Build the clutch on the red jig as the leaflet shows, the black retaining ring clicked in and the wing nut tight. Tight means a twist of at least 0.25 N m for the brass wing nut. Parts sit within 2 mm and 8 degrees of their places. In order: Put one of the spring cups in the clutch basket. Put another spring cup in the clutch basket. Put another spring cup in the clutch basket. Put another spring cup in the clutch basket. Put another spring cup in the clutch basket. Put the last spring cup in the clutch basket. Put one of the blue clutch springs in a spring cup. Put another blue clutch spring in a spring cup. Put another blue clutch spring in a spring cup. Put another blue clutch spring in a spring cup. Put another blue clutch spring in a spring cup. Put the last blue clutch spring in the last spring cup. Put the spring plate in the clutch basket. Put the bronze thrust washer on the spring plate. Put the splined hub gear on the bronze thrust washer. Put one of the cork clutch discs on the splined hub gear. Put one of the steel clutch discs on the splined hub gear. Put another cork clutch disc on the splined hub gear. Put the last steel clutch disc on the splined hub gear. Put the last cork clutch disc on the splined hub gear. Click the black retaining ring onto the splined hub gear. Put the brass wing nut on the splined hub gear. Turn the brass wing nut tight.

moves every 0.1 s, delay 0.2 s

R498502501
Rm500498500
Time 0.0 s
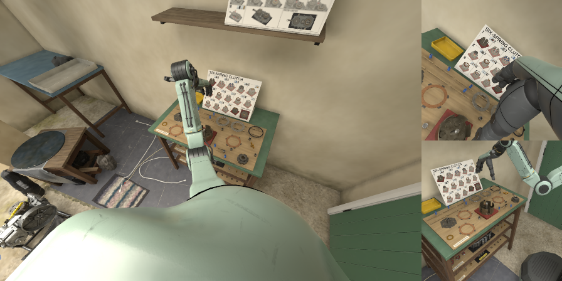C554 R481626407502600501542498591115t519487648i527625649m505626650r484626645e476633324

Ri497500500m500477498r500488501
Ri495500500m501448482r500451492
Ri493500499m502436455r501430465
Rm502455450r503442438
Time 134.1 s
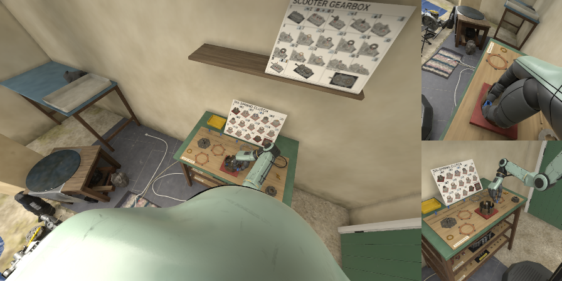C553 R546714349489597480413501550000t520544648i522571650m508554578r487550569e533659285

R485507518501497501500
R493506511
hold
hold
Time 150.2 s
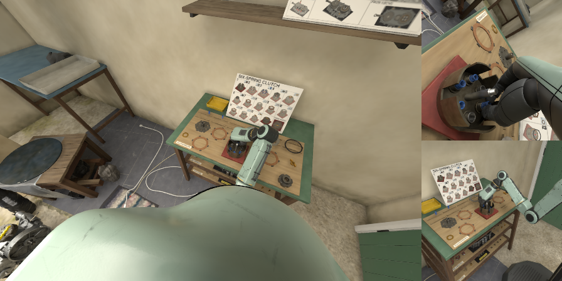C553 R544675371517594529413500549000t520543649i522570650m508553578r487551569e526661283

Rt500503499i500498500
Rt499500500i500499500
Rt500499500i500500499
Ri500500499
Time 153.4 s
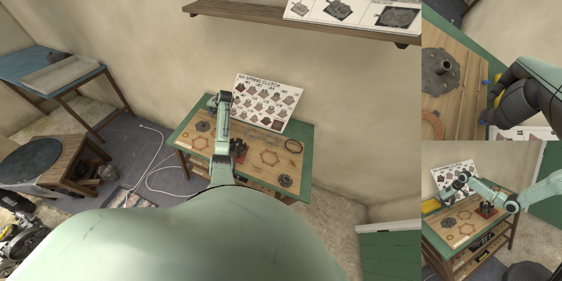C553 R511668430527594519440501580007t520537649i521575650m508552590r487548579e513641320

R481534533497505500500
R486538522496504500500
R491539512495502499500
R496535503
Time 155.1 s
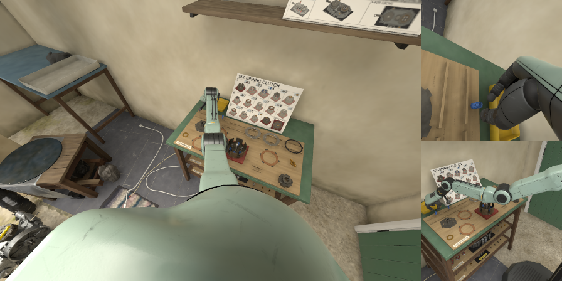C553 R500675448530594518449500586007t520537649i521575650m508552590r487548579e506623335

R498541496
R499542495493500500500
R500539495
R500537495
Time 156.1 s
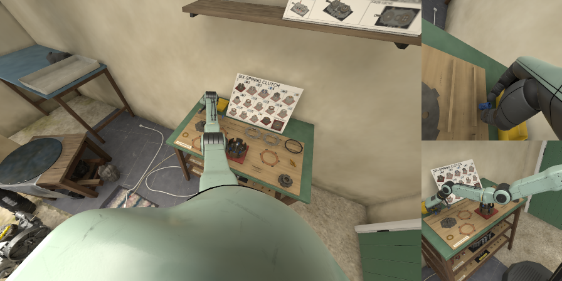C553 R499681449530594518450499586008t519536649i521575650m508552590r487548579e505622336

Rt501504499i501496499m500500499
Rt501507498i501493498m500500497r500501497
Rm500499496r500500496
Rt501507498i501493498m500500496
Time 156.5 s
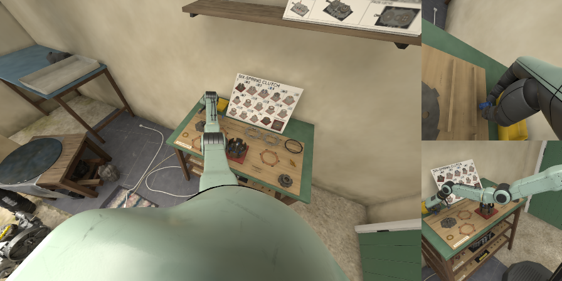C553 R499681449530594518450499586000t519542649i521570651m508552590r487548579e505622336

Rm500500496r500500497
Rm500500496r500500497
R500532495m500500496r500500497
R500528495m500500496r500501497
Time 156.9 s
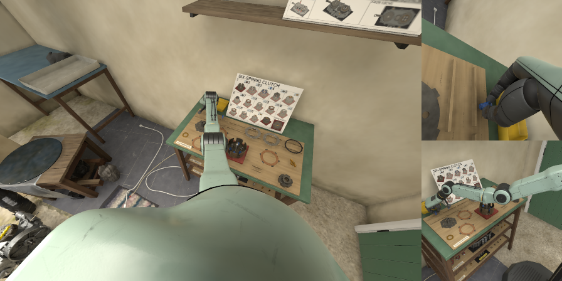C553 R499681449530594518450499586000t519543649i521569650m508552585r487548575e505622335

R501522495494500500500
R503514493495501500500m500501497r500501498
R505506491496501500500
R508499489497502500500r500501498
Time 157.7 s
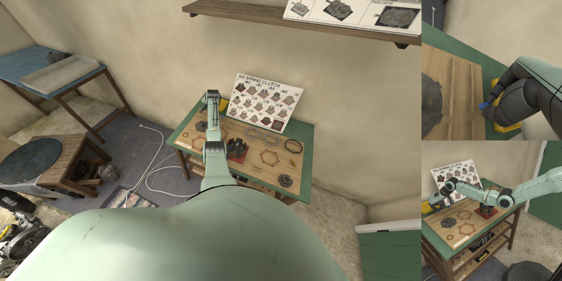C553 R503675443530594517452500588000t519543649i522569650m508553578r487550569e507631329

R522489466499507500500
R524488464498508500500
R525488464498508499500
R524488463499508499500
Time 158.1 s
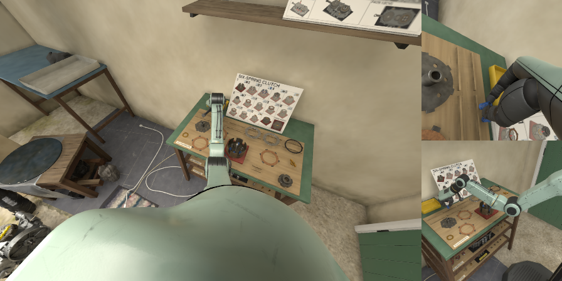C553 R512668426531594515460498592000t519543649i522569650m508553578r487550569e509644316

R524489462499508500500
R525491461498509500500
R526493461498509499500
R526495461499509499500
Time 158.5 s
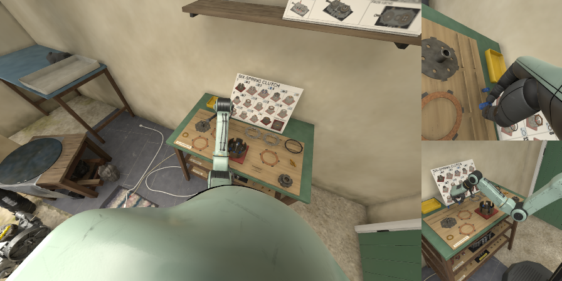C553 R523662408532594511472498596000t519543649i522569650m508553578r487550569e512652305

R526497460499509499500
R526499460498508500500
R526500460498508500500
R524502463499507499500
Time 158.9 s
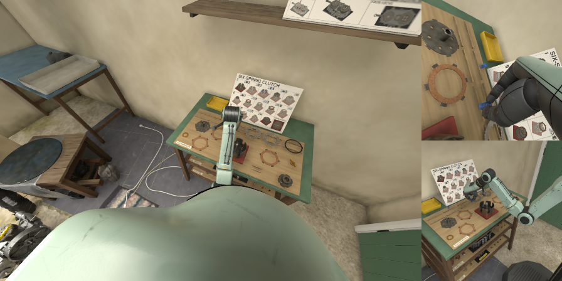C553 R534659389534594506485499599000t519543649i522569650m508553578r487550569e514658293

R521504468499506499500
R518505474499505499500
R514505481499504499500
R509504489499503500500
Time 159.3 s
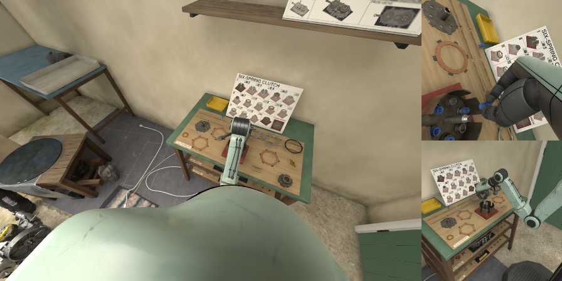C553 R544659372534594503494499600000t519543649i522569650m508553578r487550569e515662282

R504503497
hold
R500502503499500499500
hold
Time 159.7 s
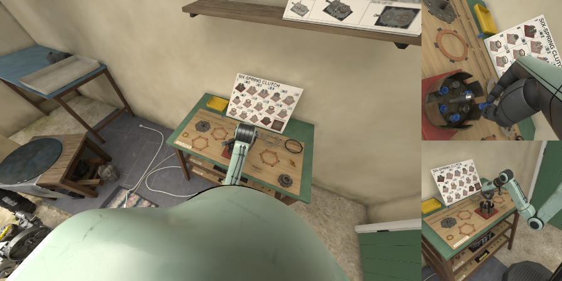C553 R549661364534594501499499600000t519543649i522569650m508553578r487550569e516664277

hold
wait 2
R500501503
hold
hold
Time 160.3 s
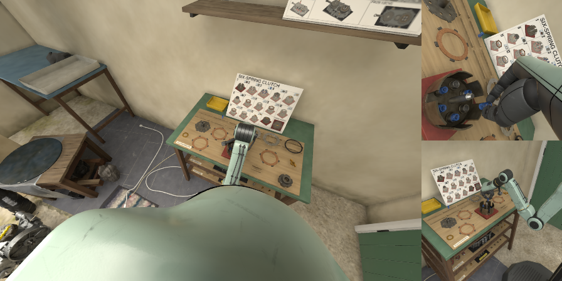C553 R549661364534594500499500600000t519543649i522569650m508553578r487550569e516664277

hold
R500507502
R500513502
R500517503
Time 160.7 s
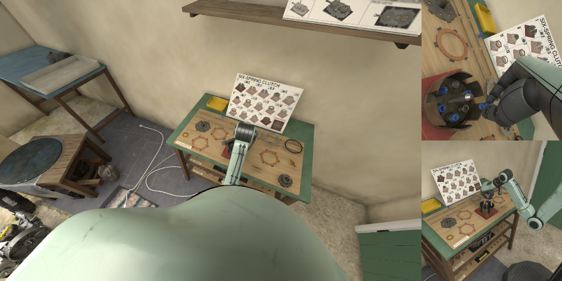C553 R549661364534594500499500600000t519543649i522569650m508553578r487550569e516663278

R500520503
R500521502
R500519502
R500516502
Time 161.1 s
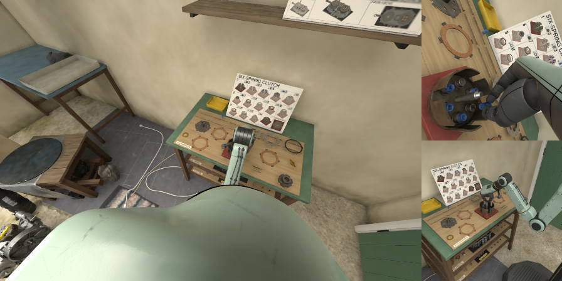C553 R549668364534594500499500600000t519543649i522569650m508553578r487550569e514664274

R500514502
R500511502
R500508502
R500506502
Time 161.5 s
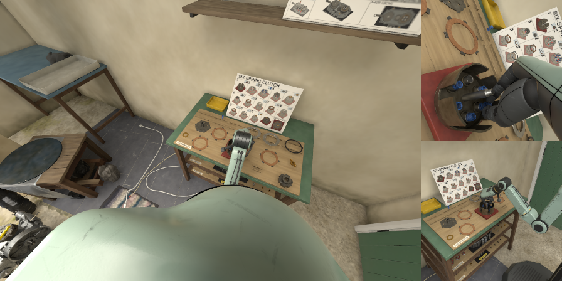C553 R549674364534594500499500600000t519543649i522569650m508553578r487550569e513665270

hold
hold
hold
Rt501503499i501497499
Rt500501500i500499500
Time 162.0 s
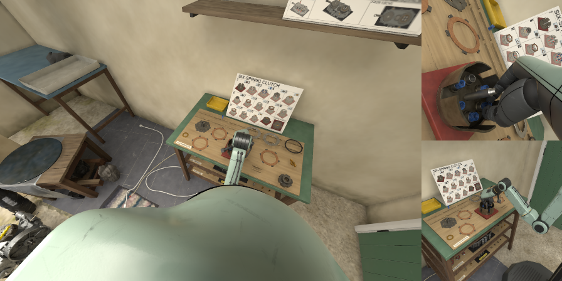C553 R549675364534594500499500600000t519543649i522569650m508553578r487550569e513666269

Rt500499500i500501500
hold
Rt500499500i500501500
Rt500499500i499502500
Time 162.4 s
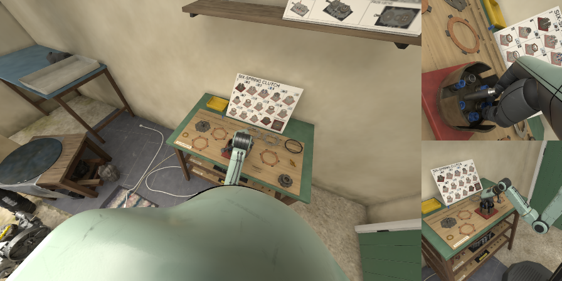C553 R549675364534594500499500600001t519541649i522571651m508553578r487550569e513666269

Rt500496500i499505500
Ri499504500
Rm500498504r500499505
Rm500497505r500499506
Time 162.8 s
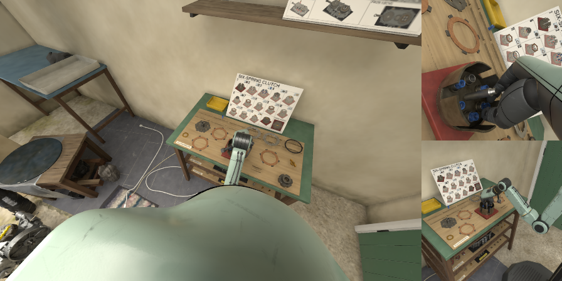C553 R549675364534594500499500600004t519540649i521573650m508553578r487550569e513666269

Rm500500508r500498508
Ri500499500r500499506
R500499502m500502504
R500494502m500500503r500500502
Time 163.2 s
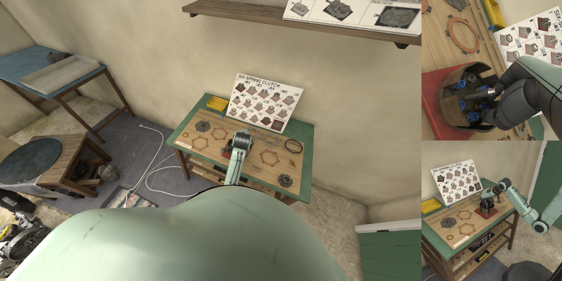C553 R549675364534594500499500600007t519537649i521576651m508551583r487549575e513666269

R499488503t500501500m499500503
R499484505500501501500
R498481510500502502500
R496480518500504503500
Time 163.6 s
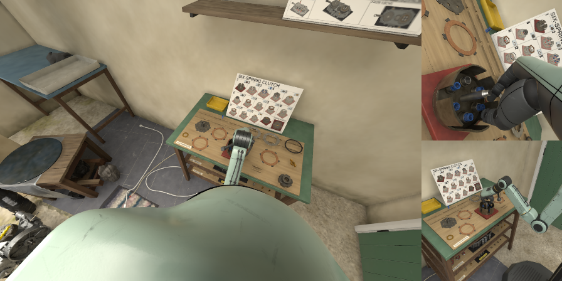C553 R549670364534594500500500600007t519537649i521575651m508552589r487548579e514665271

R493485529500507505500
R490493538500509508500
R489500545501511510500
R488505548502513511500
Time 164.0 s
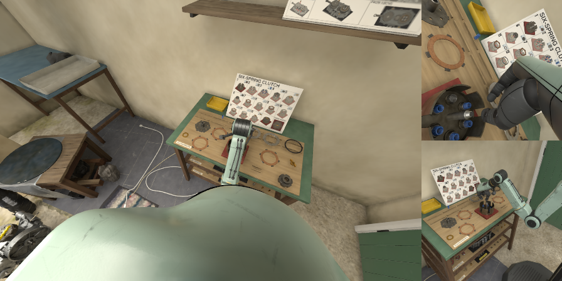C553 R546662373528596498508500600006t519538649i521575651m507552590r487548579e516662282

R488508549502514511500
R488509549503514511500
R488509548505514511500
R488510548506515511500
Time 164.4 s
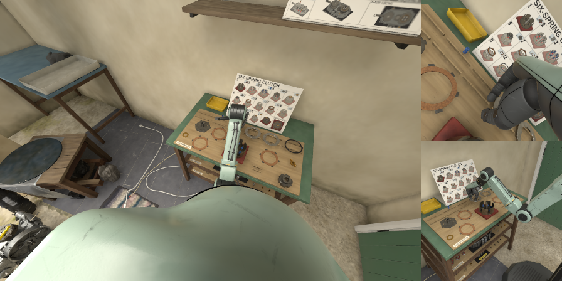C553 R541664391513599496525501597006t519538649i521575651m507552590r487548579e517655298

R488512549506515511500
R487514550507514510500
R487515548507513509500
R488516544507511507500
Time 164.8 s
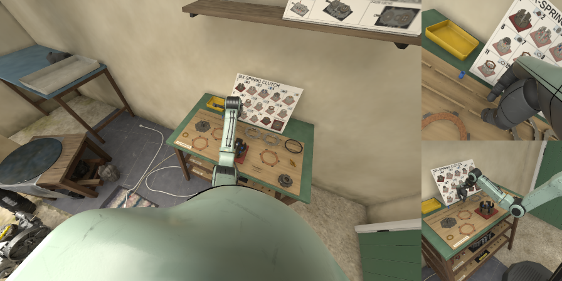C553 R534668414493600502549501587006t519538649i521575651m507552590r487548579e517648310

R490516538506509506500
R493514530505507504500
R496511521503504502500
R498507511502502501500
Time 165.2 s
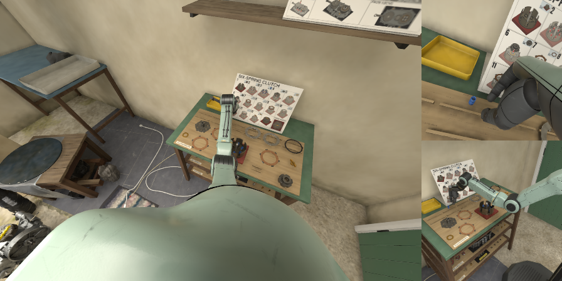C553 R529673430483598512562501579006t519538649i521575651m507552590r487548579e515641319

hold
hold
hold
R496505509t500498500i500501500
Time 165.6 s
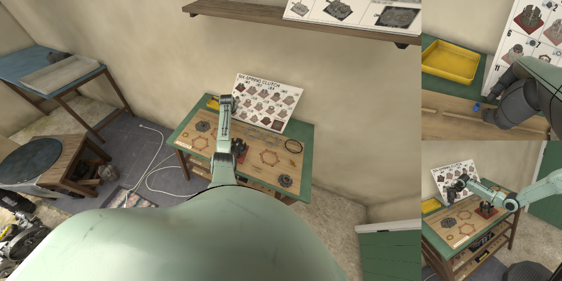C553 R528675433482597515564500577006t519538649i521575651m507552590r487548579e515639321

R493506513
R493509513t500499500
R495513511
R498516508499500499500
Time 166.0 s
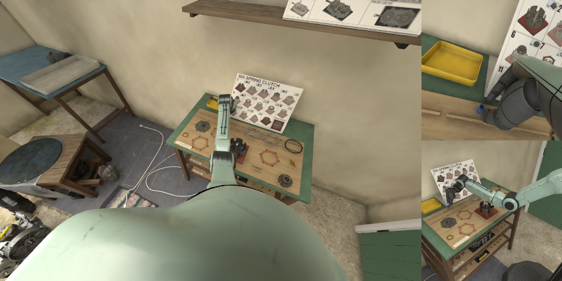C553 R526676436482597515564500577008t519536649i521575651m507552590r487548579e514638322

R500517506
R500516504
R499514504
R499512504
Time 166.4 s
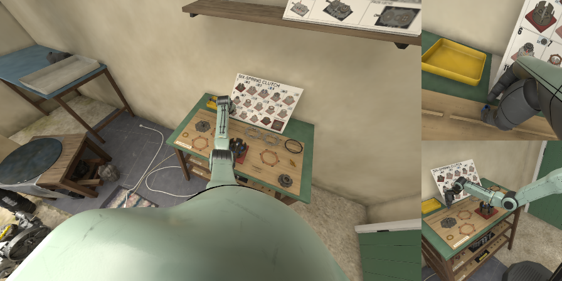C553 R526679437483597515564500577008t519537649i521575651m507553590r487548579e513637324

hold
hold
hold
hold
